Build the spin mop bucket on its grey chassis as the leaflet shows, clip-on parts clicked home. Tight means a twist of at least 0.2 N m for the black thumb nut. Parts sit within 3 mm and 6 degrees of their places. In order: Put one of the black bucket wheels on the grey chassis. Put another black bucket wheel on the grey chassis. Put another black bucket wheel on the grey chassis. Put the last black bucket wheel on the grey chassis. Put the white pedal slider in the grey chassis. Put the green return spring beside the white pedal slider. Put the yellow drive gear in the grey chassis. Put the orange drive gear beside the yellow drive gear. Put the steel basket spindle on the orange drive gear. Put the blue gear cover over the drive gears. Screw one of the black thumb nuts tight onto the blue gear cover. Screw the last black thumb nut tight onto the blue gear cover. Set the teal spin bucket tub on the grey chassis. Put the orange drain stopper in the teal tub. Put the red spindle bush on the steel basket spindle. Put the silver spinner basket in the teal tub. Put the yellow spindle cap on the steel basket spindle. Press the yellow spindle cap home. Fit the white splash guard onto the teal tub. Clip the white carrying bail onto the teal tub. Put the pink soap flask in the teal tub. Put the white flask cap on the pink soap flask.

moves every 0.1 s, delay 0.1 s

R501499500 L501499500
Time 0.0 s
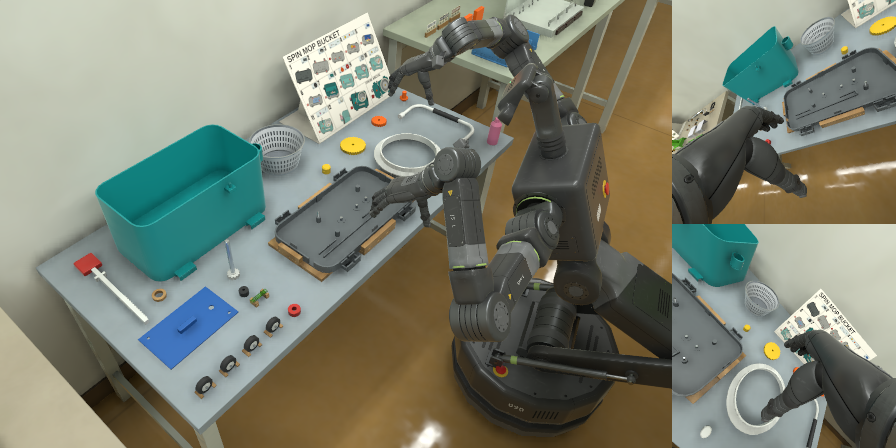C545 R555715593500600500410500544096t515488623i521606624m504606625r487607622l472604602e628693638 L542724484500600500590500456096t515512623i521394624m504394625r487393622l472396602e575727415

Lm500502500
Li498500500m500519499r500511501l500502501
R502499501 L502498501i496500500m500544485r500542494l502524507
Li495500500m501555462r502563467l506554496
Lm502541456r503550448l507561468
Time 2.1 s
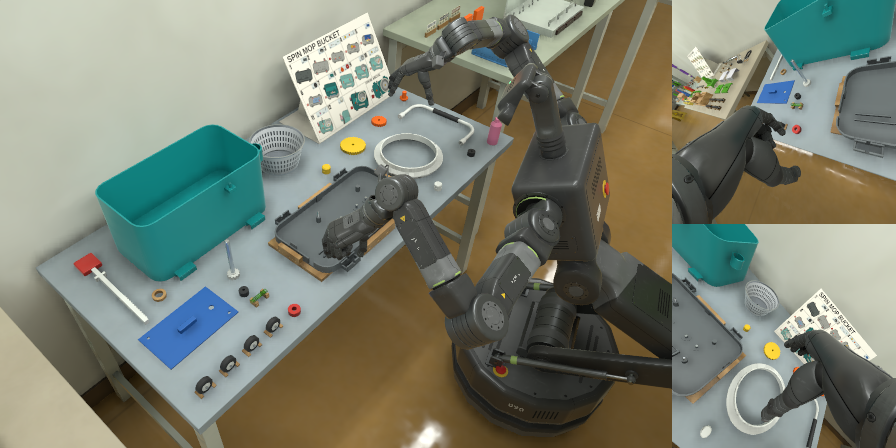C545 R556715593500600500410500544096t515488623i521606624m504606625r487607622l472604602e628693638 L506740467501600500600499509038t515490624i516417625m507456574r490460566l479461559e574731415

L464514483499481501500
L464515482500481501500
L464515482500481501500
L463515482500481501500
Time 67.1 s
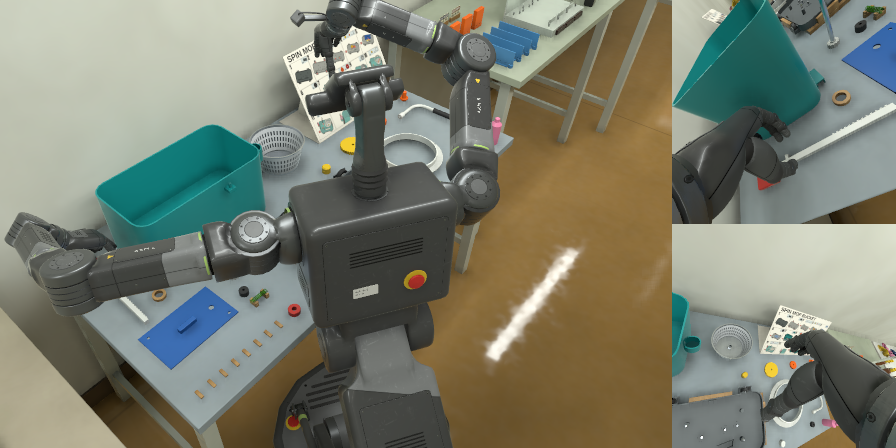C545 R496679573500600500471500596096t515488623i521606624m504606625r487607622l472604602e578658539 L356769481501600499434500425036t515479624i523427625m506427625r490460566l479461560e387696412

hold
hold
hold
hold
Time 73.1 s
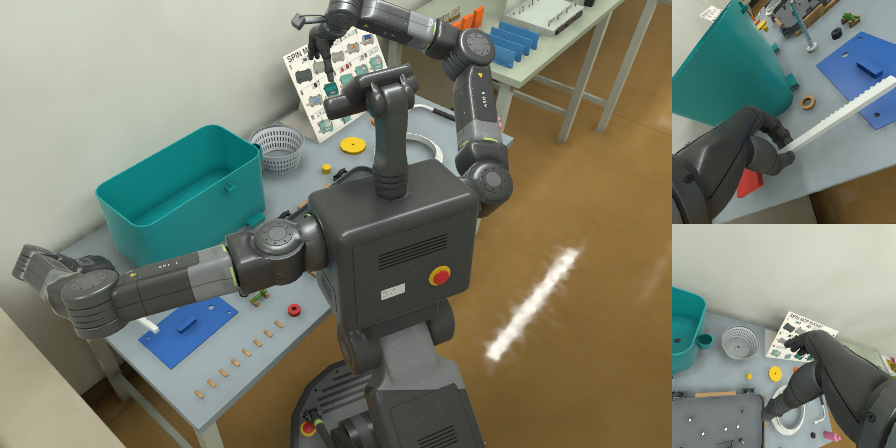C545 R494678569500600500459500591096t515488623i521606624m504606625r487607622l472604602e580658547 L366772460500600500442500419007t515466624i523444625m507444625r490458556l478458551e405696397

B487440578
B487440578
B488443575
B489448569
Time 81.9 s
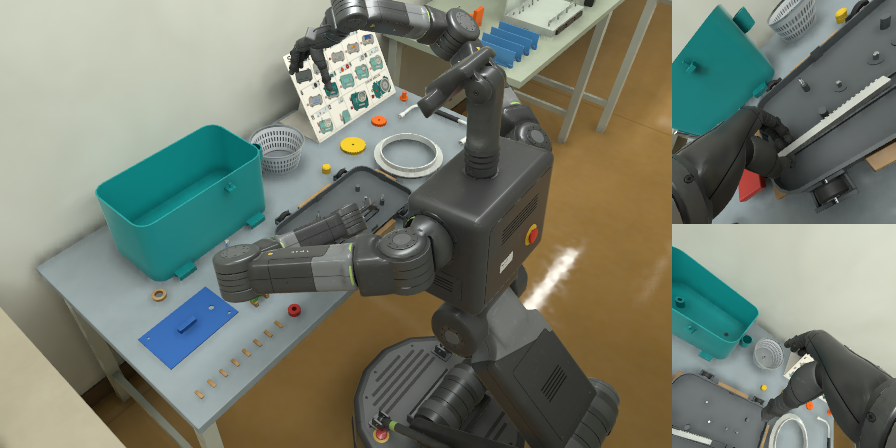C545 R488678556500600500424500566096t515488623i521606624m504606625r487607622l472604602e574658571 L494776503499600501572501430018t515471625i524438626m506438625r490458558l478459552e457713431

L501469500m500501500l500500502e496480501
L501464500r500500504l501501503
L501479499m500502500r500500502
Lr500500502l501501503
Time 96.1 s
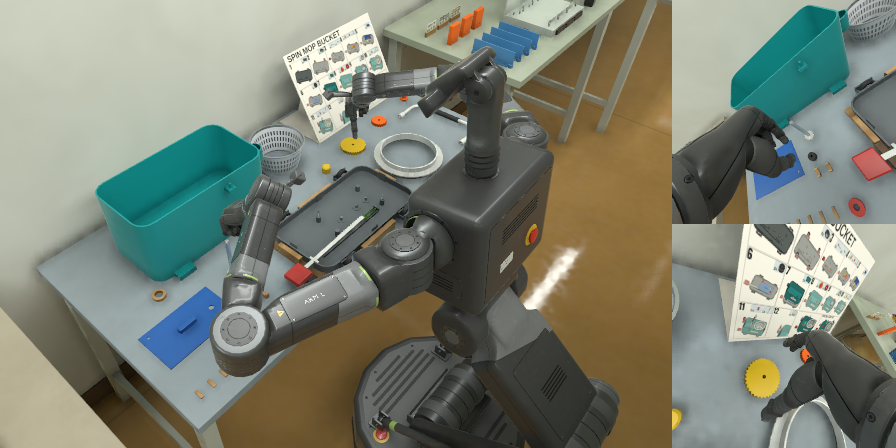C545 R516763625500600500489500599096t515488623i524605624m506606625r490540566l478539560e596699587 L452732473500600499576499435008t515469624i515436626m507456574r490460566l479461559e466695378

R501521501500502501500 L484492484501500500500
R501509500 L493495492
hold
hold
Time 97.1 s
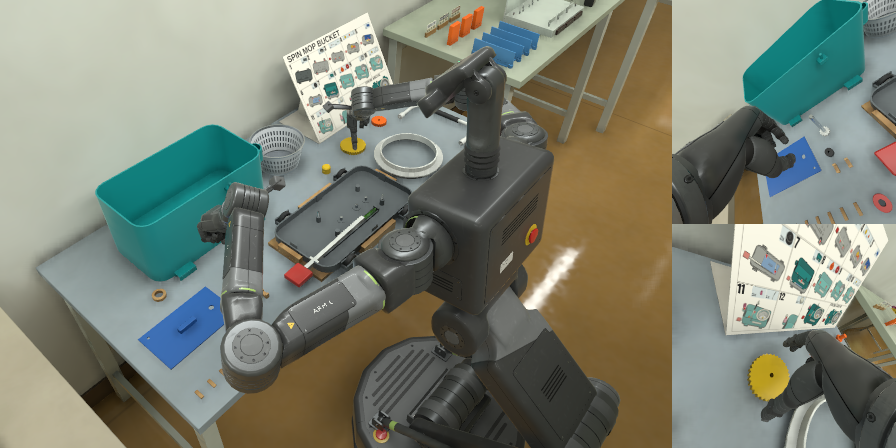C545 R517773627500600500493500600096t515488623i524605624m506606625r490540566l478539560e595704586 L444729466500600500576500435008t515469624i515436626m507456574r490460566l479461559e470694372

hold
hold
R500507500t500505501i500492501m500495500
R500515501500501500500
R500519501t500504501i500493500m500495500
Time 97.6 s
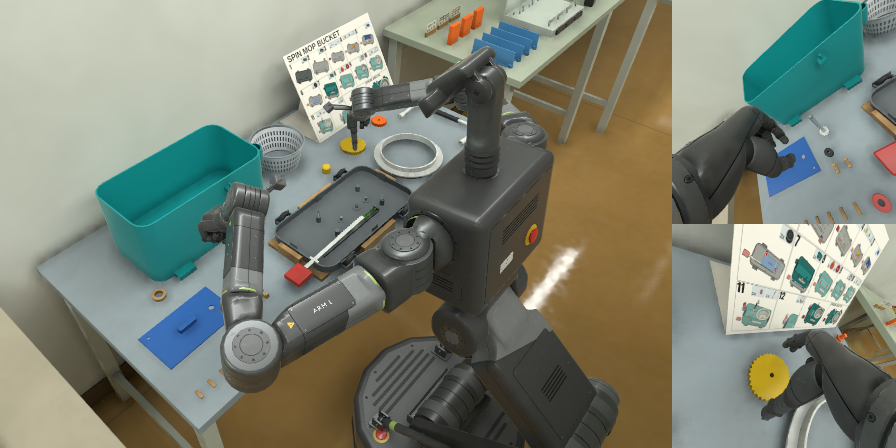C545 R517774627500600500493500600096t515491624i524600625m506604625r490540566l478539560e595704586 L444729466500600500576500435008t515469624i515436626m507456574r490460566l479461559e470694372

R500515500t500507500i500495500m500495500
R501511499i500495500m500495500 L501499500
R501506500t500505500i500494500m500495500
Rt500505500i500499500m500495500
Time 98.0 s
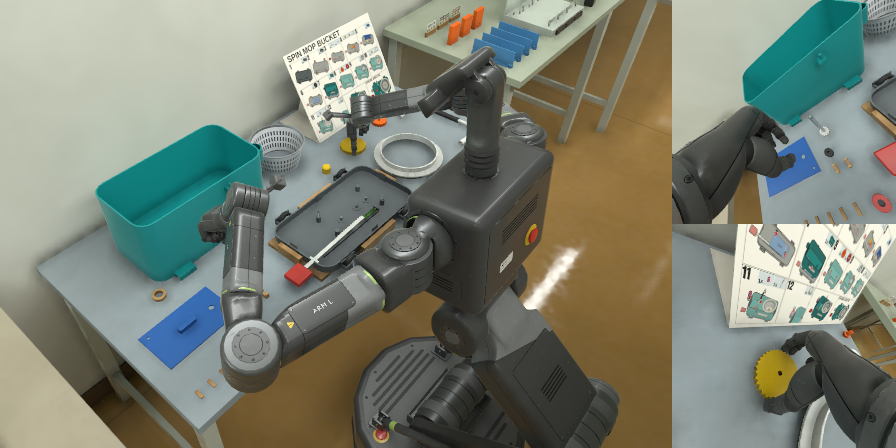C545 R517780627500600500494500600082t515498624i524593625m506597625r490540566l478539560e593707585 L444729466500600500576500435008t515469624i515436626m507456574r490460566l479461559e470694372

Rt500502500i500501500m500495500
Rm500495500
Rm500495500
Rt500507501i500496501m500499500r500500499l501500499
Rt500514501i499493501m500496500r500500497l501500498
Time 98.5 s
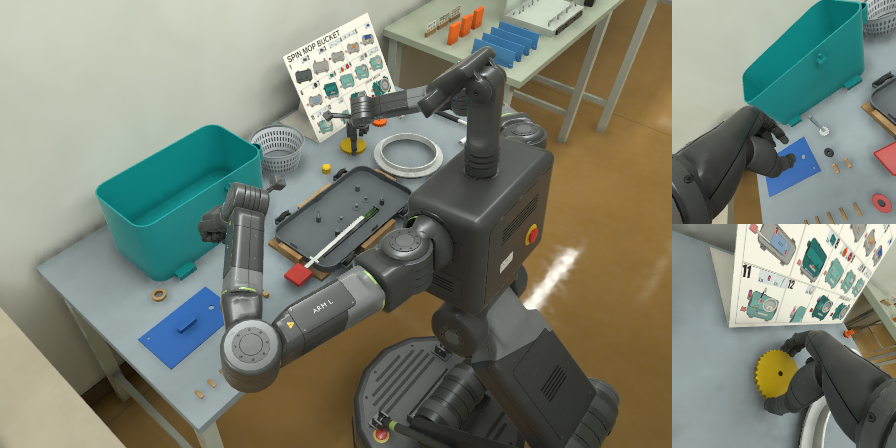C545 R517781627500600500494500600079t515499624i524594625m506592625r490540566l478539560e593708585 L444729466500600500576500435008t515469624i515436626m507456574r490460566l479461559e470694372

Rt500521501i499491501m500493500l501500497
Ri499490500m500491499r500500497
Rt501519500r500500497l501500497
R501493499r500500497
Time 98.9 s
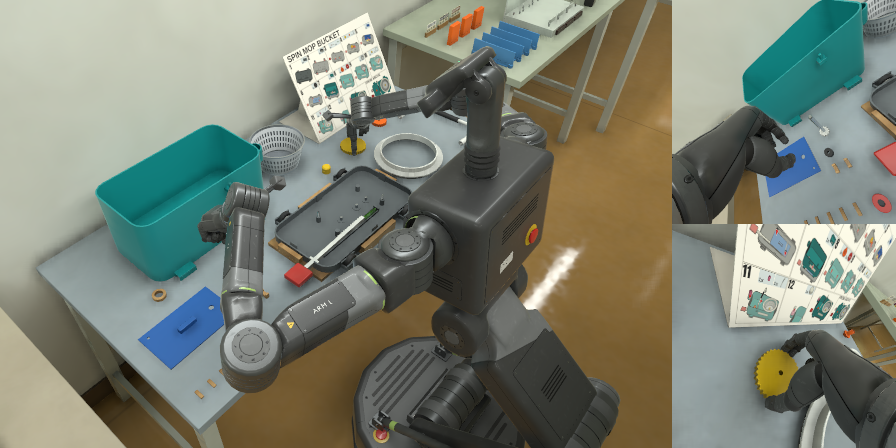C545 R517781627500600500494500600076t515502625i524593625m506592625r490540563l479539557e593708585 L444729466500600500576500435008t515469624i515436626m507456574r490460566l479461559e470694372

R501481498500502500500r500500497l500500498
R499470488500504500500r500500497l500500498
R496466471500508500500
R495473455500511500500r500501497l500501498
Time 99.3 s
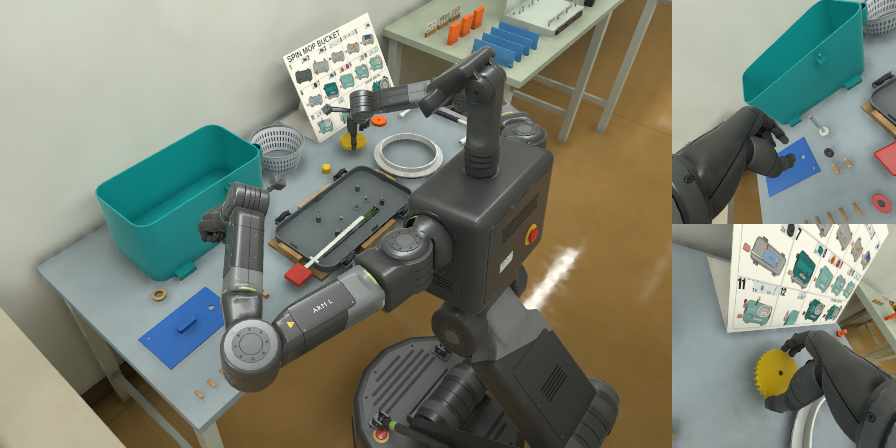C545 R517773624500600500497500600075t515502625i524592625m506592625r490540559l479540554e594705586 L444729466500600500576500435008t515469624i515436626m507456574r490460566l479461559e470694372

R494481446501512500500
R493489443500513499500
R493492442500514499500r500501499l500501499
R493494442500514499500
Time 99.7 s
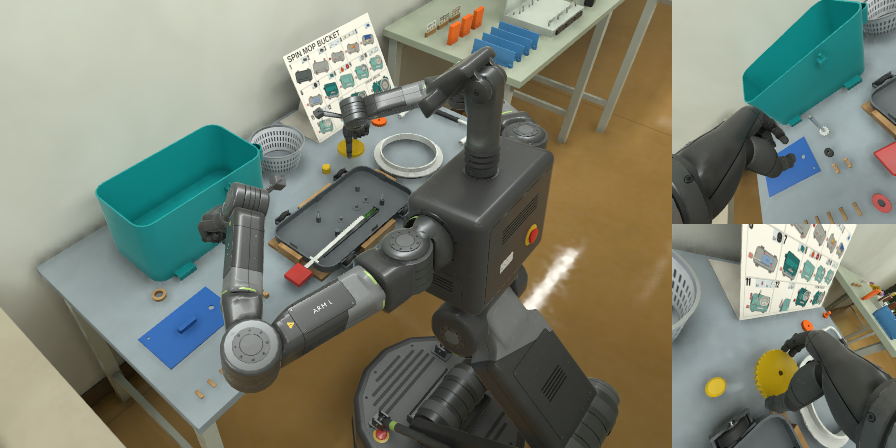C545 R514766603500600501515499599075t515502625i524592625m506592625r490541557l478541552e589702585 L444729466500600500576500435008t515469624i515436626m507456574r490460566l479461559e470694372

R493495441500514500500e468501489
R493495441499515500500m500492500r499501499l500501499e464493487
R494494442499515499500e461483485
R494494442500515499500e458479482
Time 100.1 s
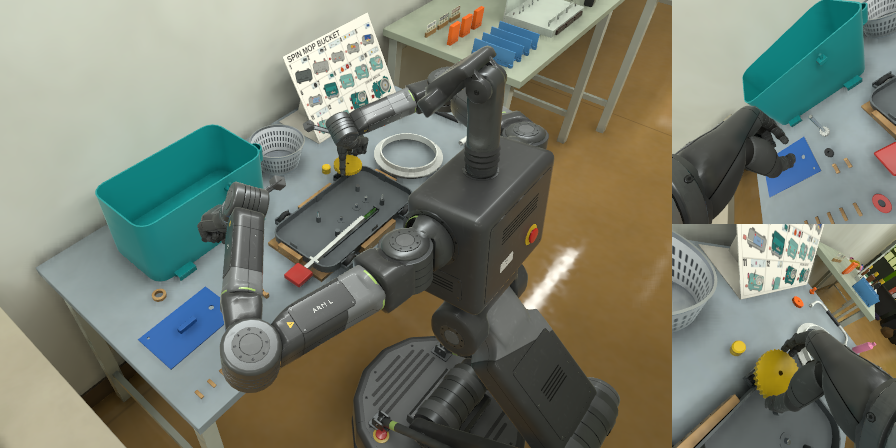C545 R511764579500600501535499594075t515502625i524592625m506592625r490542556l478542551e577702581 L444729466500600500576500435008t515469624i515436626m507456574r490460566l479461559e470694372

R493494443500514499500e458477478
R493495442500514499500e459476474
R494496442499514500500e458477469
R495501444499513500500e461480467
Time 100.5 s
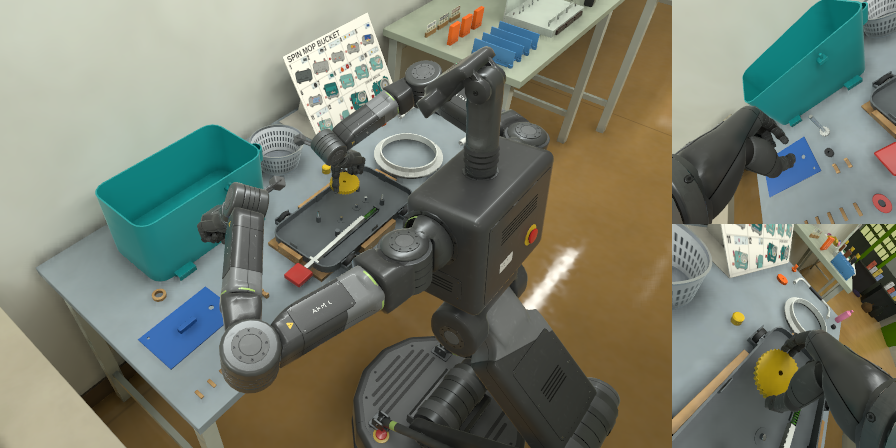C545 R509762556501600501552498585075t515502625i524593625m506592625r490542556l478542551e561693572 L444729466500600500576500435008t515469624i515436626m507456574r490460566l479461559e470694372

R495509450499511500500e466492468
R496516463500509500500e474499473
R499521478500506500500e482506481
R500518491499503500500e490508490
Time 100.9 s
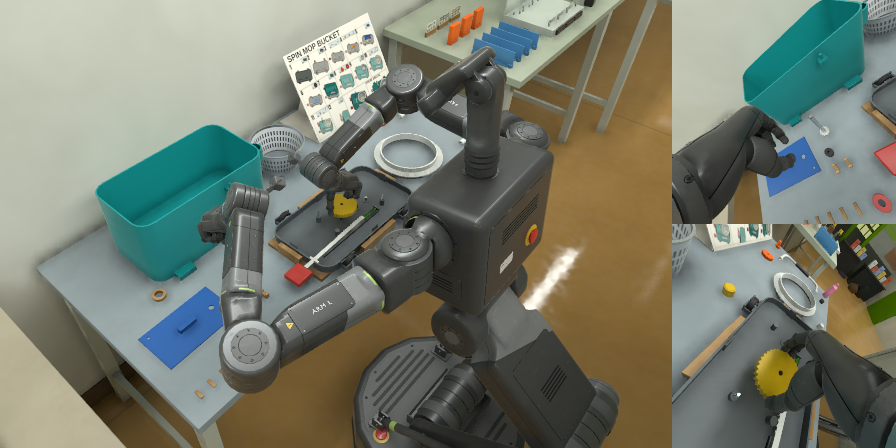C545 R507767538502600501564498577075t515502625i524593625m506592625r490542556l478542551e548689560 L444729466500600500576500435008t515469624i515436626m507456574r490460566l479461559e470694372

hold
hold
R501498501500500500500
hold
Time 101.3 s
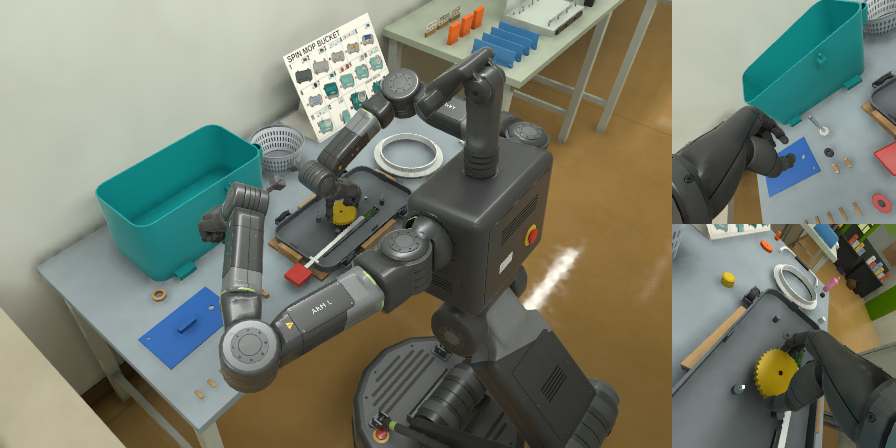C545 R507771537502600501565498576075t515502625i524593625m506592625r490542556l478542551e546690558 L444729466500600500576500435008t515469624i515436626m507456574r490460566l479461559e470694372

hold
R501500500
R501502500499500500500
R501504500
R501506501
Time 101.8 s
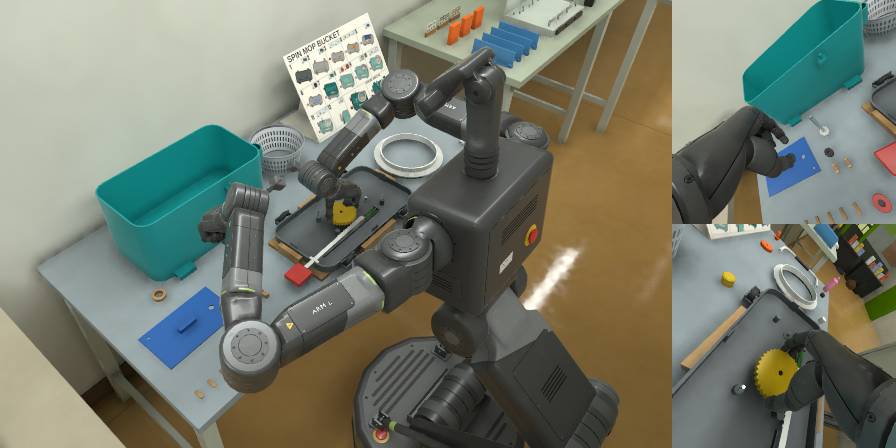C545 R507772537502600500565498576075t515502625i524593625m506592625r490542556l478542551e545691558 L444729466500600500576500435008t515469624i515436626m507456574r490460566l479461559e470694372

R502507500
R502506500
R501503500
hold
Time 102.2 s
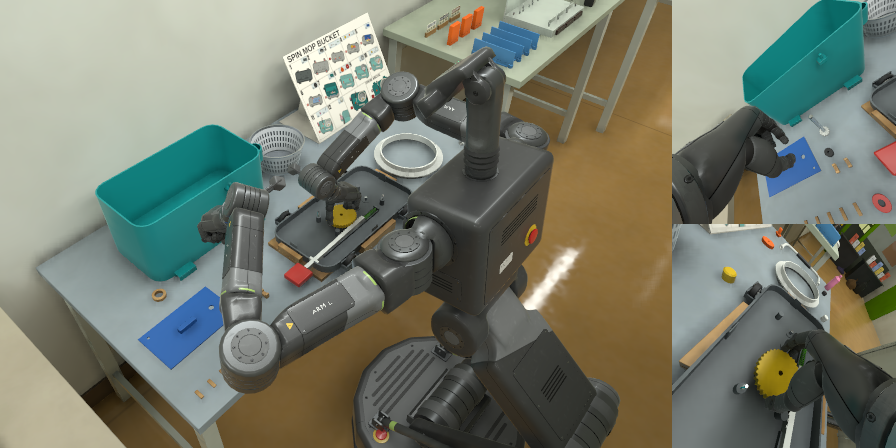C545 R507774537502600500565499576076t515502625i524592625m506592625r490542556l478542551e545693557 L444729466500600500576500435008t515469624i515436626m507456574r490460566l479461559e470694372

R501499500
hold
hold
R501501500t500509501i500495501m500496500
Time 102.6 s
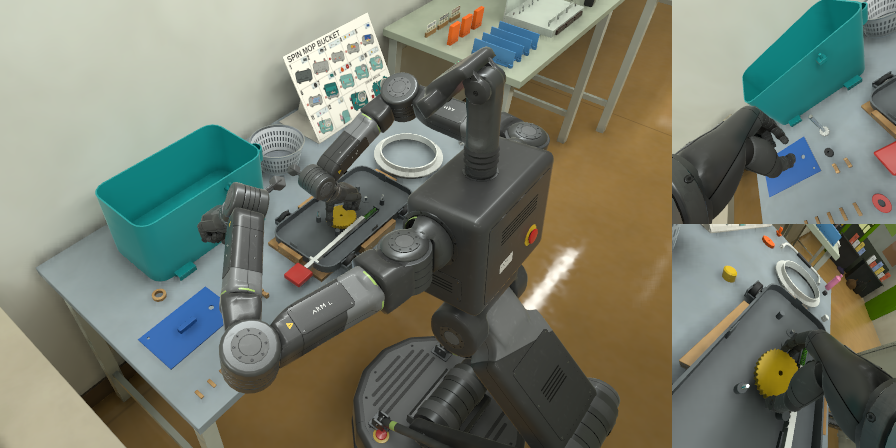C545 R507775537502600500565499576076t515502625i524592625m506592625r490542556l478542551e545693557 L444729466500600500576500435008t515469624i515436626m507456574r490460566l479461559e470694372

R501502500t500499500i500499500m500499500
Ri500501500m500501500
Rt500499500i500502500m500502500
R501499500t500499500i500503500m500503500
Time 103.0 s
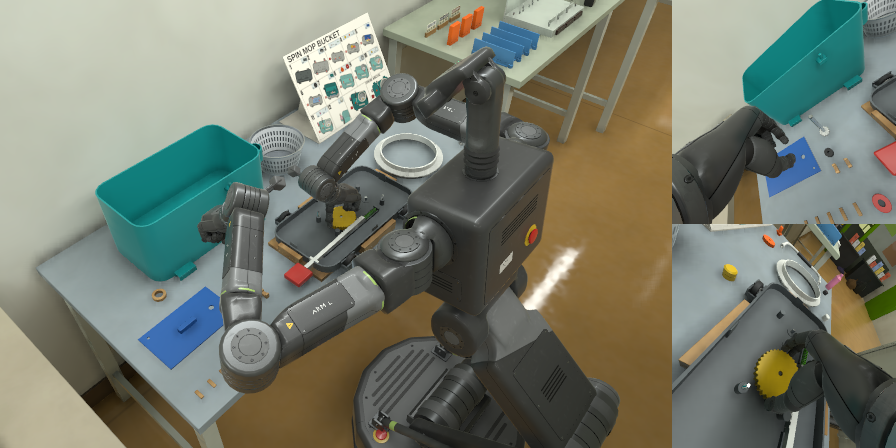C545 R507776537502600500566499576078t515500625i524593625m506593625r490542556l478542551e545694557 L444729466500600500576500435008t515469624i515436626m507456574r490460566l479461559e470694372

Rt500498500i500503500m500503500
Rt500495500i500506500m500506500r500500503l501498502
Rt500495500r500499503l500499502
Ri500502500r500498507l500499504
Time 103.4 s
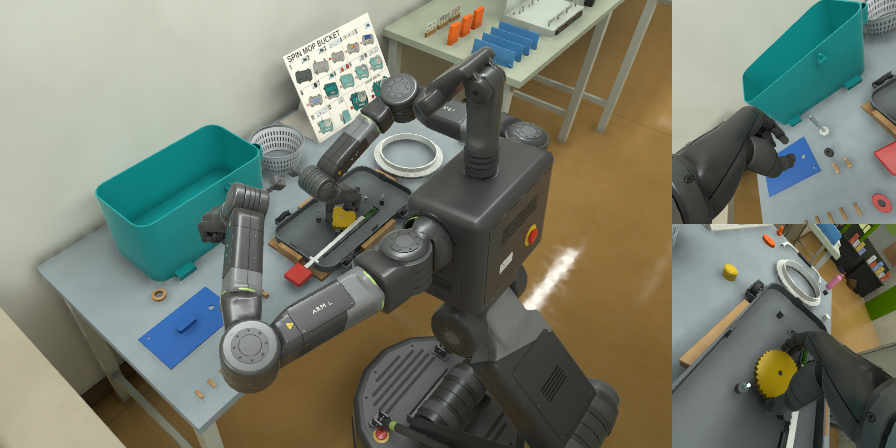C545 R507776537502600500565499576086t515497625i524598625m506597625r490542556l478542551e545694557 L444729466500600500576500435008t515469624i515436626m507456574r490460566l479461559e470694372

R502499501l500499503
Rl501498504
Rr500500502l501498503
Rr500500502l501499503
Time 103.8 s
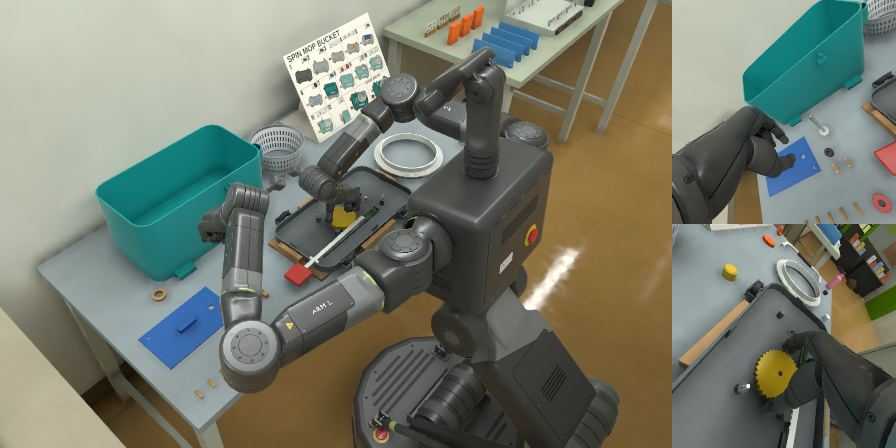C545 R507776537502600500566499576092t515493624i524600625m506600625r490540563l478540556e545694557 L444729466500600500576500435008t515469624i515436626m507456574r490460566l479461559e470694372

hold
Rr500500502
R501493500l500500501
R501482501500499500500
R504473510500497500500
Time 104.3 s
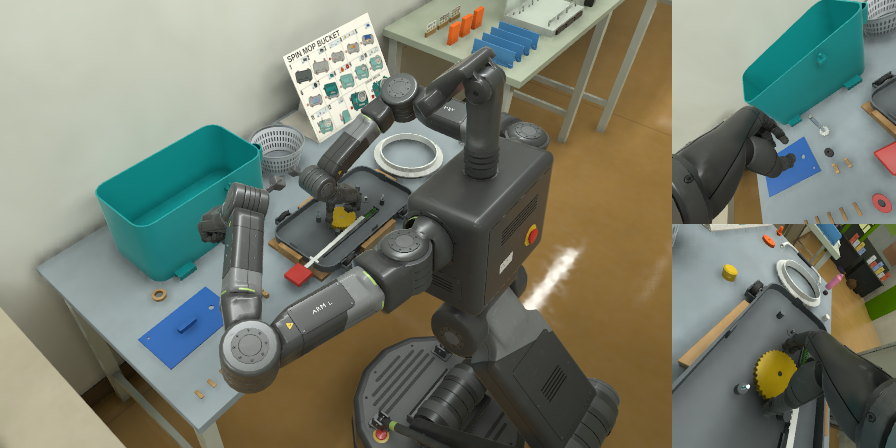C545 R507775537502600500565499576092t515493624i524600625m506600625r490540566l479539559e545693558 L444729466500600500576500435008t515469624i515436626m507456574r490460566l479461559e470694372

R509470526500493500500
R513475541500491500500
R515485548500490500500
R516493551500489500500
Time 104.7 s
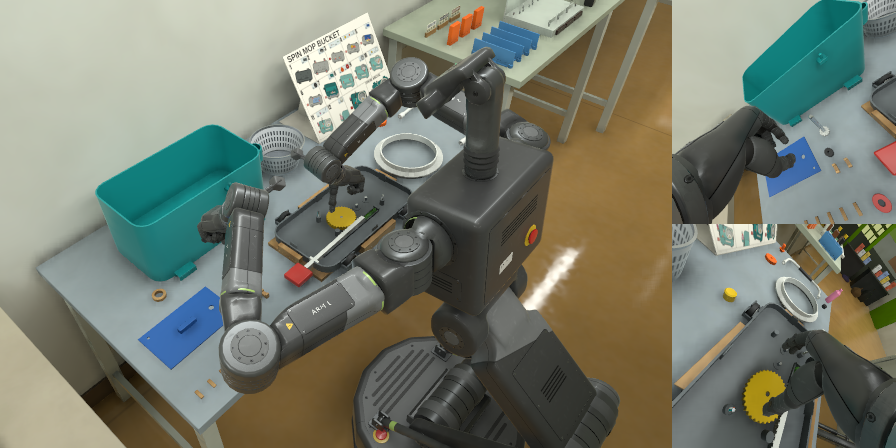C545 R509764546502600500559499581092t515493624i524600625m506600625r490540566l478539559e552685564 L444729466500600500576500435008t515469624i515436626m507456574r490460566l479461559e470694372

R516496552500488500500
R516498553500488500500
R516498553500488501500
R517499553500487501500
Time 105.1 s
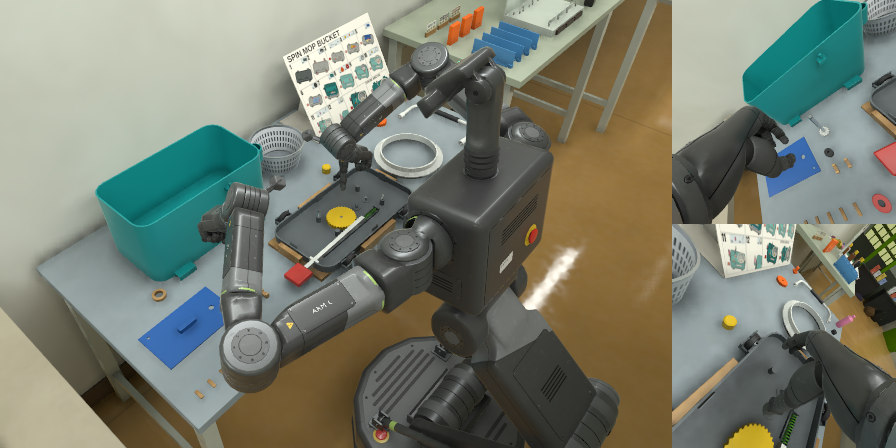C545 R515763567502600500545499589092t515493624i524600625m506600625r490540566l478539559e566681574 L444729466500600500576500435008t515469624i515436626m507456574r490460566l479461559e470694372

R516498553501487500500e536493515
R516498553501487500500e536494513
R515498552500487501500e538501513
R516499553500486501500e540508513
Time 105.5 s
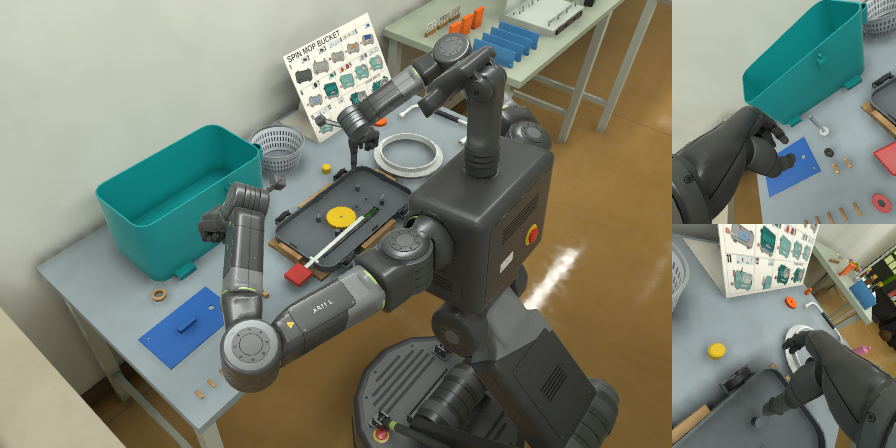C545 R521762589502600500528499596092t515493624i524600625m506600625r490540566l478539559e581678581 L444729466500600500576500435008t515469624i515436626m507456574r490460566l479461559e470694372

R516499553500486501500e539510511
R517499552500487500500e533506507
R516498552500487500500e531510506
R515497553501487501500e530511504
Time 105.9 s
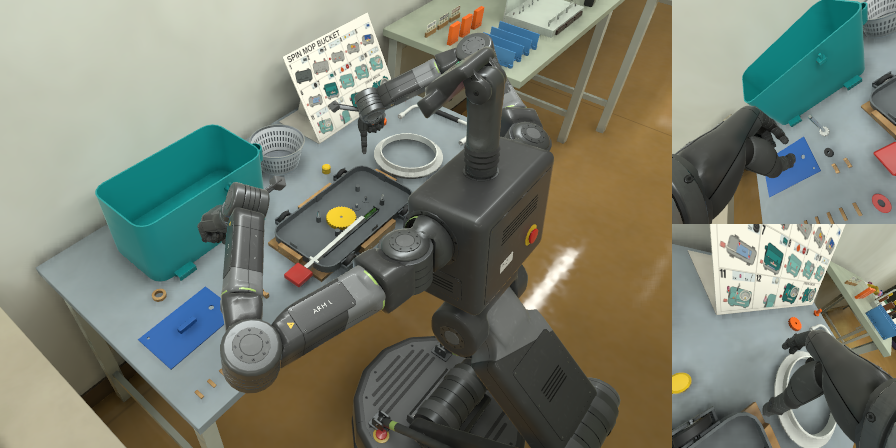C545 R527763610502600500509500600092t515493624i524600625m506600625r490540566l478539559e596681586 L444729466500600500576500435008t515469624i515436626m507456574r490460566l479461559e470695372

R516500553501487501500e525511503
R516498553501488501500e519506501
R516500551500488500500
R515499552500488501500
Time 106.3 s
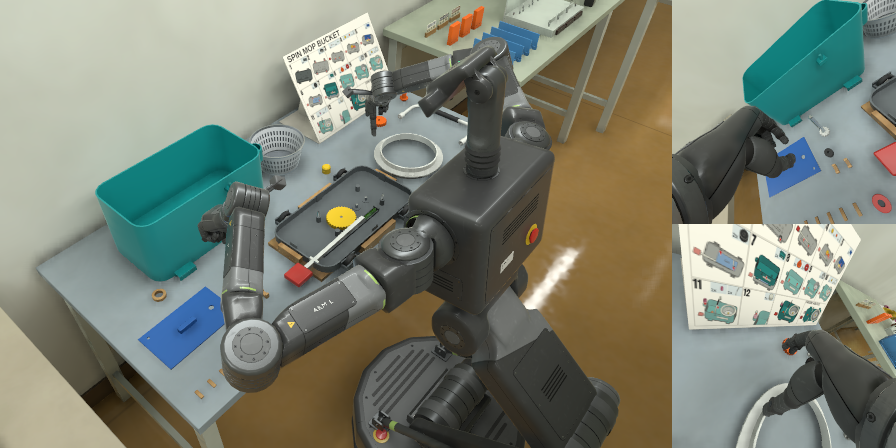C545 R533762632501600500491500600092t515493624i524600625m506600625r490540566l478539559e606685587 L444729466500600500576500435008t515469624i515436626m507456574r490460566l479461559e470694372

R515501551500488501500
R515506549500489501500
R513514543501491500500
R509520531501493500500
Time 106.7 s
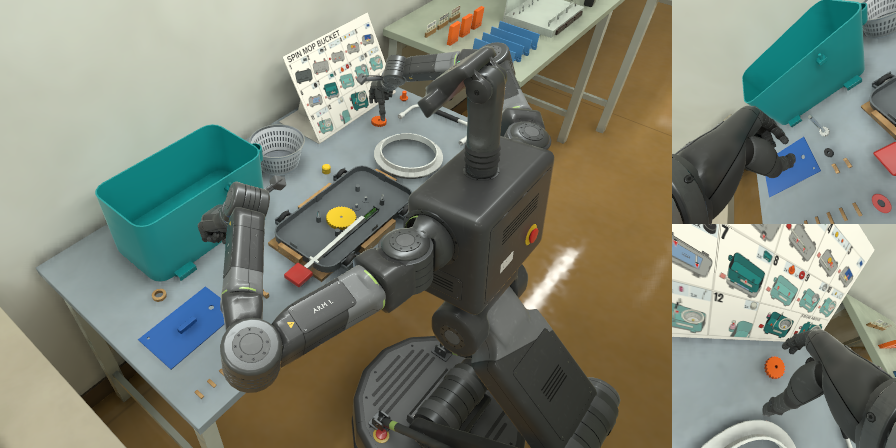C545 R539763653500600499475501597092t515493624i524600625m506600625r490540566l478539559e607689588 L444729466500600500576500435008t515469624i515436626m507456574r490460566l479461559e470694372

R504523516501495501500
R501518505500497501500
R500509500
hold
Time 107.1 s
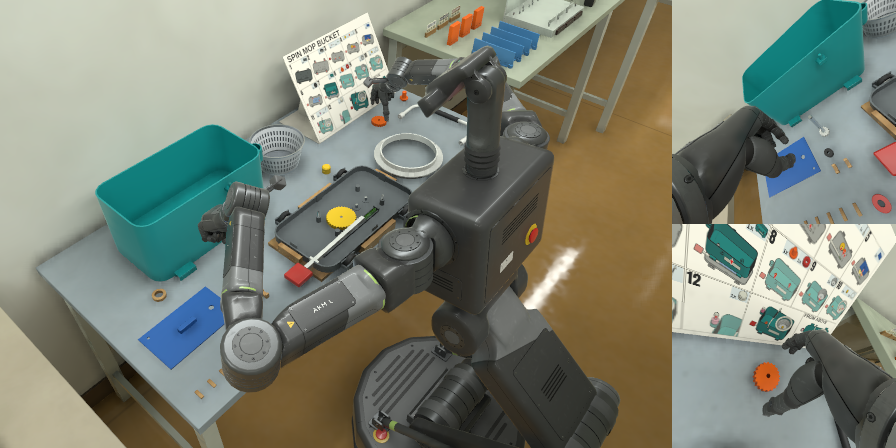C545 R541772662500600500468500595092t515493624i524600625m506600625r490540566l478539559e603697587 L444729466500600500576500435008t515469624i515436626m507456574r490460566l479461559e470694372

R500499499
hold
R500501499t500502500i500497500m500498500
R499508498t500505500i500495500m500495500
R498515498i500495500
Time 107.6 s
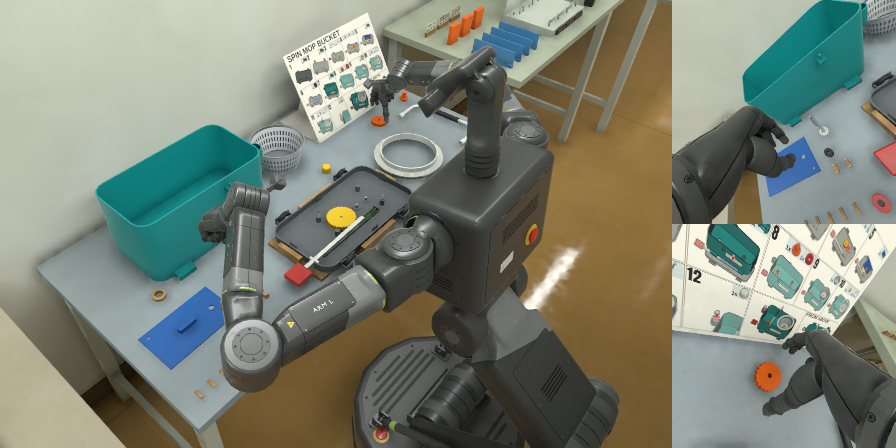C545 R541773662500600500467500595091t515494625i524599625m506600625r490540566l478539559e602697587 L444729466500600500576500435008t515469624i515436626m507456574r490460566l479461559e470694372

R498518499t500504500i500495500m500495500
R499516499t500504500i500495500m500495500
R500511499t500504500i500495500m500495500
R501506499t500504500i500495500m500495500
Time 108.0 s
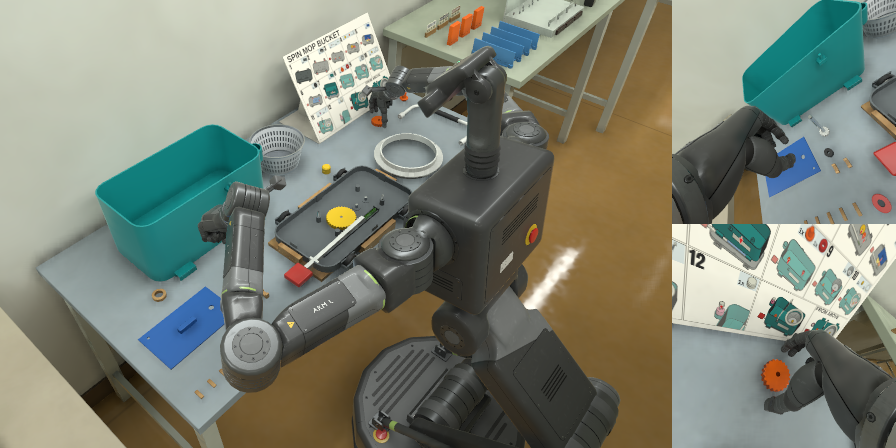C545 R540780662500600500467500595078t515500625i524592625m506593625r490540566l478539559e600701587 L444729466500600500576500435008t515469624i515436626m507456574r490460566l479461559e470694372

Rt500504500i500495500m500495500
Rt500504500i500495500m500495500
Rt500504500i500495500m500495500
Rt500504500i500495500m500495500
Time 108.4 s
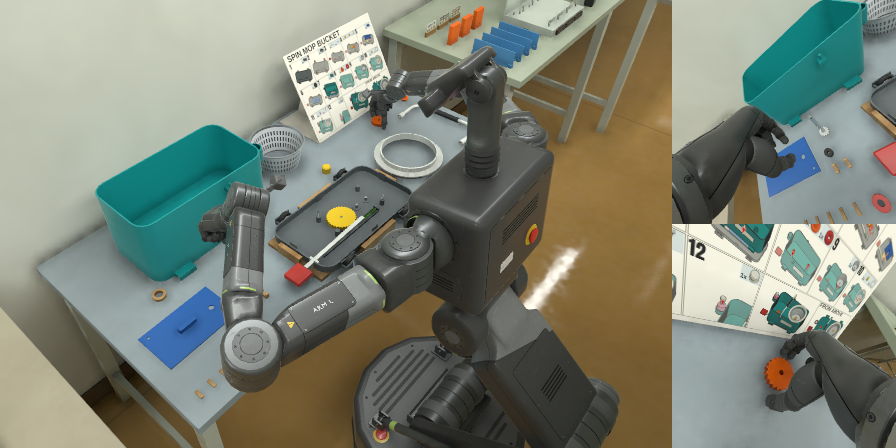C545 R540781662500600500468500595067t515505625i524586625m506587625r490540566l478539559e599703587 L444729466500600500576500435008t515469624i515436626m507456574r490460566l479461559e470694372

Rt500504500i500495500m500495500
Rt500504500i500495500m500495500
Rt500504500i500495500m500495500
Rt500504500i500495500m500495500
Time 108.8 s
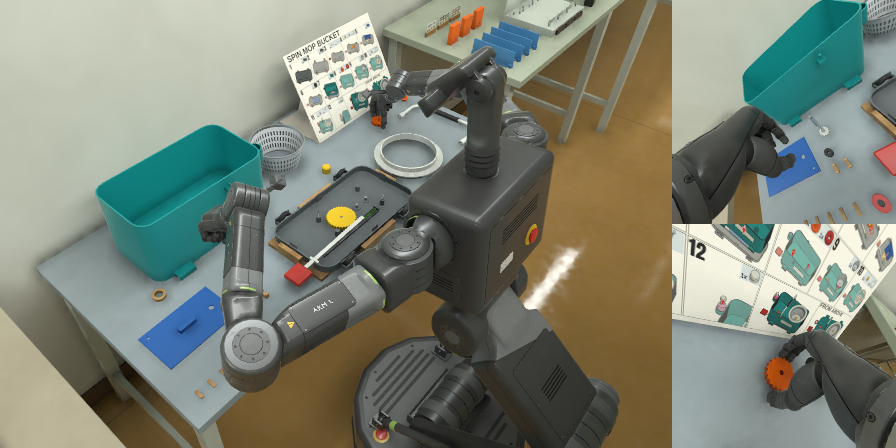C545 R540781662500600500468500595056t515509625i524579625m506581625r490540566l478539559e599703587 L444729466500600500576500435008t515469624i515436626m507456574r490460566l479461559e470694372

Rt500504500i500495500m500495500
Rt500504500i500495500m500495500
Rt500500499i500499500m500495500
Rt500501500i500499500m500499500
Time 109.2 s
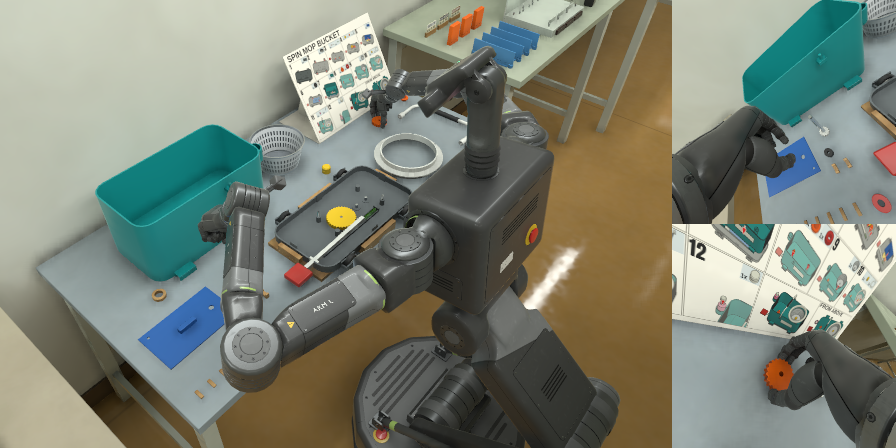C545 R540781662500600500468500595047t515513625i524574626m506575626r490540566l478539559e599703587 L444729466500600500576500435008t515469624i515436626m507456574r490460566l479461559e470694372

Rt501509499i499497499m500498499r500501499l501501499
Rt501517499i499493499m500495498r500500497l501501498
Rt501519497i499491498m500492497l501500497
Rr500500497l501500497
